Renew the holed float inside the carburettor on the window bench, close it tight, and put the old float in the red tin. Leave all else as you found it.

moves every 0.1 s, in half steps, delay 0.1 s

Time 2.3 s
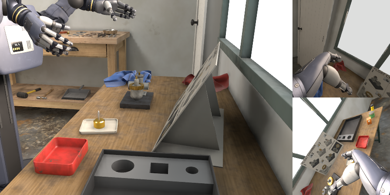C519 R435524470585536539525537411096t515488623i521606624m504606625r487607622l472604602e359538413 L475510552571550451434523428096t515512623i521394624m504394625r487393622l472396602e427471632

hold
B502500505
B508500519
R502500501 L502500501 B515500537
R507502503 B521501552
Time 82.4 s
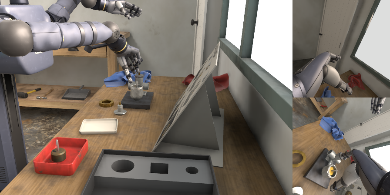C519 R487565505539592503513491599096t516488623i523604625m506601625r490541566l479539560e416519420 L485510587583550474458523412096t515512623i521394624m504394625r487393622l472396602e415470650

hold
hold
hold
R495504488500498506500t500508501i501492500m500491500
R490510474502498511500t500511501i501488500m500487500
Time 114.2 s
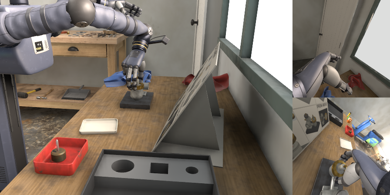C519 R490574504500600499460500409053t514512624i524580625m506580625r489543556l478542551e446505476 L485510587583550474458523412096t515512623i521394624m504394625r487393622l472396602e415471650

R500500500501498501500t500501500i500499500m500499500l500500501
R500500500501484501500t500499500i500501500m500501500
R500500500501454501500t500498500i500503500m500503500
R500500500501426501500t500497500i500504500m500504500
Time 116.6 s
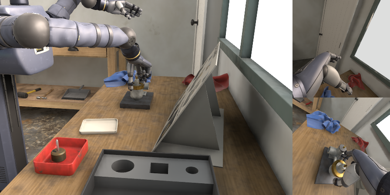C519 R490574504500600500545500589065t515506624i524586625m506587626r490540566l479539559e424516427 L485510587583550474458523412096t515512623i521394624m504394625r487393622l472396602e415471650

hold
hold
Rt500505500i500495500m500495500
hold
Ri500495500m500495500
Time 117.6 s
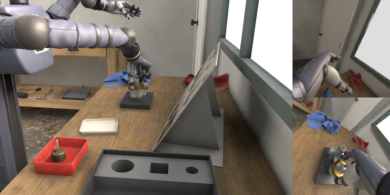C519 R490574504500600500546500589053t515513625i524580625m506580625r490540564l479539558e424517427 L485510587583550474458523412096t515512623i521394624m504394625r487393622l472396602e415470650

R500500500499558501500t502521497i499488499r500500497l501501498
R500500500500568500500t501517498i499490499m500491498r500500497l500500498
R500500500500570500500t501513499i499492500m500493499r500500497l500500498
R499500499500570500500t501510499i499493499m500495499r500500497l500500498
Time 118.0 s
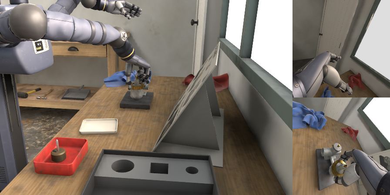C519 R490575504500600500578500562052t515513625i524580625m506580625r490540561l479540555e423510427 L485510587583550474458523412096t515512623i521394624m504394625r487393622l472396602e415470650

R499500499500574500500t501508499i499494499l500501498
R500500500500584500500t500507499i499495499m500496499r500501498l500501498
R500500500499592501500i499494500
R500500500499600501500t500510499i499493500m500495499r499501499l500501499
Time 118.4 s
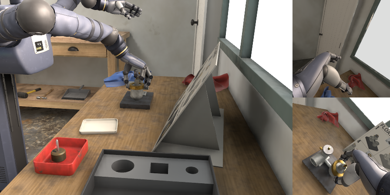C519 R490574504500600500600500499054t515512624i524581625m506581625r491541558l479541552e429507434 L485510587583550474458523412096t515512623i521394624m504394625r487393622l472396602e415470650

R500500500500606500500t500511499m500494499r499501499l500501499e551492581
R500500500499610499500t500512499
R500500500499610501500t501512499r500501499
R500500500499610501500t501511499r500501499e539510586
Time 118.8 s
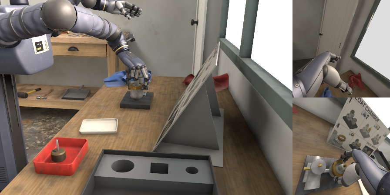C519 R490574504500600500569500427053t515512624i524580626m506580625r490542557l478542551e439507451 L485510587583550474458523412096t515512623i521394624m504394625r487393622l472396602e415471650

R499500499499610501500e531506582
R499500499499610501500i499495499m500496499r500501499e522498579
R500500500500606500500t501511499e515486577
R500500500500596500500m500496500e509480570
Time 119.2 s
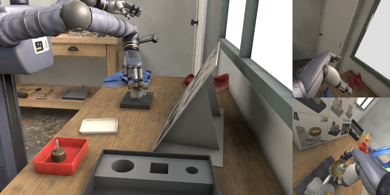C519 R490575504500600500494500400053t515512624i524580625m506580625r490543556l478542551e445507469 L485510587583550474458523412096t515512623i521394624m504394625r487393622l472396602e415470650

R500498500500576500500e506494548
R500498500500542500500
hold
hold
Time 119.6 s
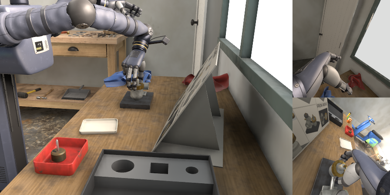C519 R490575504500600499459499409053t515512624i524580625m506580626r490543556l478542551e446506475 L485510587583550474458523412096t515512623i521394624m504394625r487393622l472396602e415471650

hold
R501500499500498500500t501507500i500496500m500497500
R501498499500490500500t500502500i500499500m500499500
R501498499500462500500t500499500i500501500m500501500
R501500499500432500500t500498500i500502500m500502500e489468475
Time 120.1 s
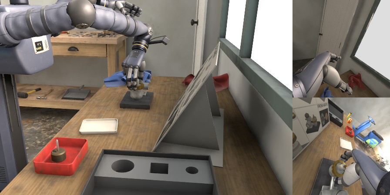C519 R490574504500600499462499407054t515511624i524581625m506581626r490543556l478542551e446506475 L485510587583550474458523412096t515512623i521394624m504394625r487393622l472396602e415471650

R499500499500410500500t500497500i500504500m500504500
R497498500500398500500t500495500i500505500m500505500r500500501l500500501
R497498500500394500500i500504500r500498504l501498503e474468435
R499500499501392501500t500499500r500499503l500499503
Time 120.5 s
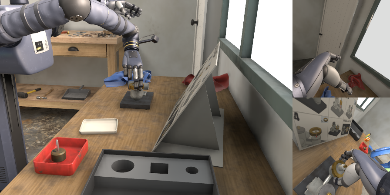C519 R490574504500600499524499403062t515508624i524585625m506585626r490543556l478542551e442499466 L485510587583550474458523412096t515512623i521394624m504394625r487393622l472396602e415471650

R500500500501392501500r500498506l500498505e465480419
R500500500500392500500l500499503
R500500500500392500500r500500504l500500503e456500411
R499500499501394501500r500500502l501500502
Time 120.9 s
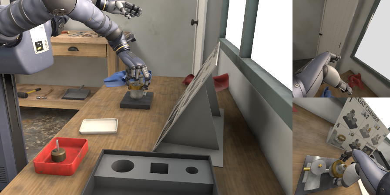C519 R490575504499600499592500460065t515506624i524587625m506587626r490540563l478539557e432495445 L485510587583550474458523412096t515512623i521394624m504394625r487393622l472396602e415471650

R499500499503402500500r500500502e456512427
R501500499503412500500r500500502e463500450
R501500499501420501500l500500501
R503498500501430501500r500500501e483508475
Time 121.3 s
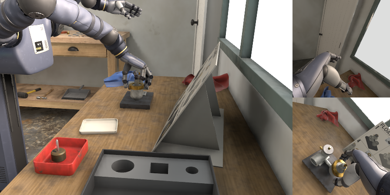C519 R490575504500600499597501523065t515507624i524587625m506587626r490540565l479539558e426496435 L485510587583550474458523412096t515512623i521394624m504394625r487393622l472396602e415471650

R504500499503438500500
R504500499503440500500e496554471
R501500499501436499500e500584470
R500500497500432500500e505586482
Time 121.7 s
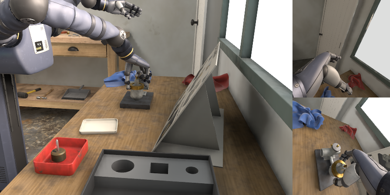C519 R490574505500600499570501571065t515507624i524587625m506587626r490540566l479539559e423507428 L485510587583550474458523412096t515512623i521394624m504394625r487393622l472396602e415471650

R500500497500446500500
R500500500501474499500
hold
R500500500500500500500
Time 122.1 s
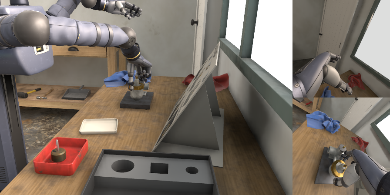C519 R490574504500600500545500589065t515507624i524587625m506587626r490540566l479539559e424515428 L485510587583550474458523412096t515512623i521394624m504394625r487393622l472396602e415471650

R500500500
Rt500505500i500494500m500495499
hold
Rt500505500i500495500m500495500
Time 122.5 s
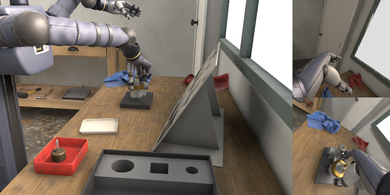C519 R490574504500600500545500589060t515509624i524583625m506584625r490540566l479539559e424515428 L485510587583550474458523412096t515512623i521394624m504394625r487393622l472396602e415471650

Rt501500500i500499500m500500501
Rt501510500i499495500m500496500r500500499l500500499
Rt501522497i499489499m500490498r500500497l500500497
Rt502529494i499485498m500486496l501500497
Rt501525495i499487498m500489497r500500497
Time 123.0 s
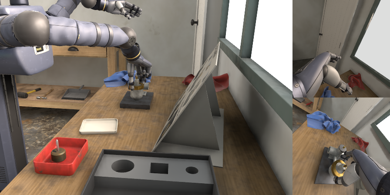C519 R490574504500600500545500589053t515513624i524581625m506581625r490540564l478539557e425515428 L485510587583550474458523412096t515512623i521394624m504394625r487393622l472396602e415471650

R500500500500514500500t501522496m500488497r500500497l501501498
R500500500500542500500t500517497i499489499m500491498l501501498e492456500
R500500500500560500500t501514499i499492500m500493499r500500497l500500498
R499500499500564500500t501511499i499493500m500494499l500500498
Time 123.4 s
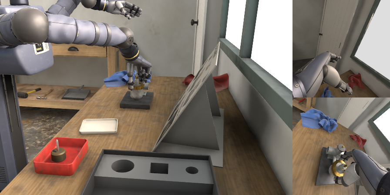C519 R490574504500600500562500578052t515513624i524580625m507581625r490540561l479540555e423507428 L485510587583550474458523412096t515512623i521394624m504394625r487393622l472396602e415471650

R499500499499566501500t501509499i499494499m500495499r500501497l500500498e501472510
R500500500499566501500t501508499i499495499m499496499l500501498
R500500500500572500500
R499500499500582500500t501510500i499494500m500495500r499501499l500501499
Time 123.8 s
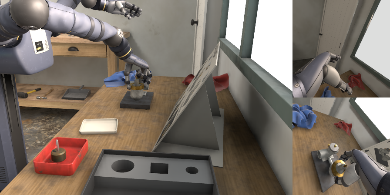C519 R490574504499600499589501546053t515512624i524580625m507581625r490541558l479540552e424503430 L485510587583550474458523412096t515512623i521394624m504394625r487393622l472396602e415471650

R500500500500592500500t501511499i499493500m500494499r499501499
R500500500499602499500t500512499
R500500500499608499500r500501499e551494581
R500500500500608500500
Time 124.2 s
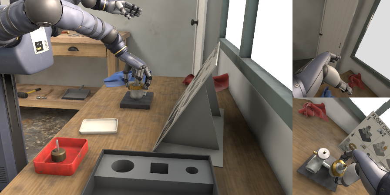C519 R490574504500600500595500470053t515512624i524580625m506581625r490542557l478541551e434501444 L485510587583550474458523412096t515512623i521394624m504394625r487393622l472396602e415470650

R501500499500610500500t501512499r500501499e543504587
R501500499499610501500
R501500499499610501500
R500500500499610501500t501512499i500495499m500496499e526524574
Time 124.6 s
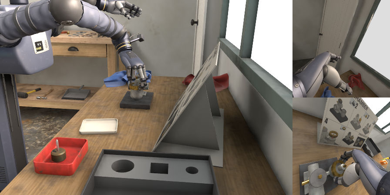C519 R490574504500600500553500415053t515511624i524579626m506580625r490543556l478541551e441503457 L485510587583550474458523412096t515512623i521394624m504394625r487393622l472396602e415470650

R500500500500606500500e519508572
R500500500500596500500t502511499e511496563
R501500499500578500500m500496500e506492551
R501498499500544500500t503512499i499495500
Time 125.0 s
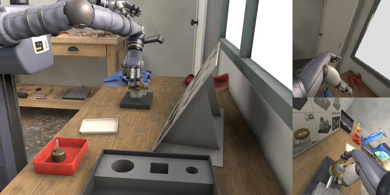C519 R490575504500600499471499404053t514512624i524579625m506580625r490543556l478541551e446505475 L485510587583550474458523412096t515512623i521394624m504394625r487393622l472396602e415470650

hold
hold
hold
R501500499501498501500t502507500i500497500m500497500
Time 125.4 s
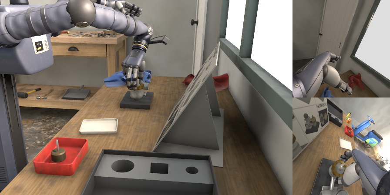C519 R490574504500600499459499409053t514512624i524580626m506580626r490543556l478541551e446505476 L485510587583550474458523412096t515512623i521394624m504394625r487393622l472396602e415470650

R501500499501490501500t500502500i500499500m500499500
R500500500501464501500t500499500i500501500m500501500e494480490
R500500500500432500500t500498500i500502500m500503500
R499500499500410500500t500497500i500504500m500504500
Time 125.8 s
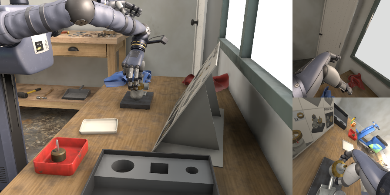C519 R490574504499600499477499403056t515510624i524581626m506582626r490543556l478541551e445504475 L485510587583550474458523412096t515512623i521394624m504394625r487393622l472396602e415471650

R499500499501398501500t499495500i500506500m500506500r500500501l500500501e479464444
R500500500503392500500t500496500m500504500r500499502
R500500500503392500500t500499500r500498506l500498505e469470426
R499500501500392500500t501501500m500500499r500499504l500499503
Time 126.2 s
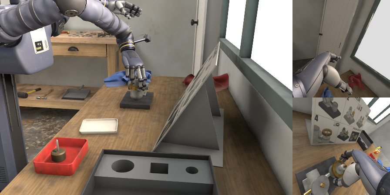C519 R490575504499600500552500415066t514506624i524587626m506587626r490542558l478541552e441496464 L485510587583550474458523412096t515512623i521394624m504394625r487393622l472396602e415470650

R499498501500392500500l501498504
R499500499501392501500r500500502l501499503e456500411
R499500499503394500500l501499503
R500500500503404500500r500500502e459510430
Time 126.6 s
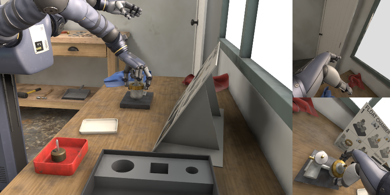C519 R490575504499600499598501480065t515507624i524587626m506587625r490541562l479539557e432494446 L485510587583550474458523412096t515512623i521394624m504394625r487393622l472396602e415471650

R501500499503414500500r500500502l500500502e466504450
R501498499501422501500r500500502
R501500499501432501500e482502476
R503500497503438500500r500499501
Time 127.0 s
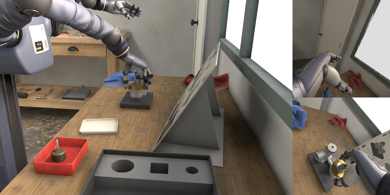C519 R490574504499600498591502542065t515507624i524587626m506587625r490541565l479539560e425495435 L485510587583550474458523412096t515512623i521394624m504394625r487393622l472396602e415470650

R504498499503440500500r500499501e495550470
R503498500501438499500e501588465
R500502497500434500500e507598475
R500502497500444500500
